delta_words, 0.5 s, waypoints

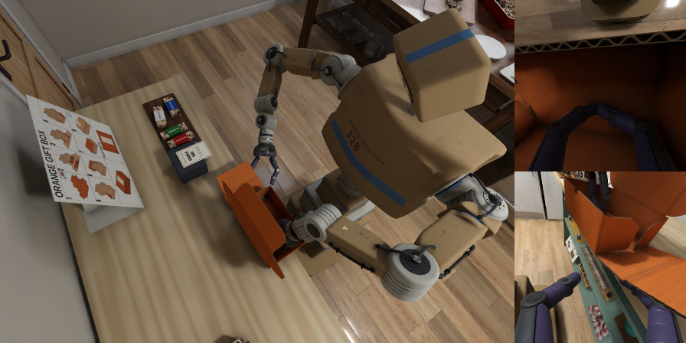R 79 918 444, -2 46 -89, -98 -20 -9, 54, tips 0 -36 146, 0 35 146. L 109 907 219, -31 95 10, 49 24 -84, 0, tips 0 3 141, 0 -8 144. Base. Camera 1781, 5 88 47, 100 -6 0

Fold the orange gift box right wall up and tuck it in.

R left 21 up 27 near 13 tipnear 5 ccw 19 tipleft 23 open 1t500500500i500500501 L right 2 down 12 tipright 1t500494498i500521490 B500500500
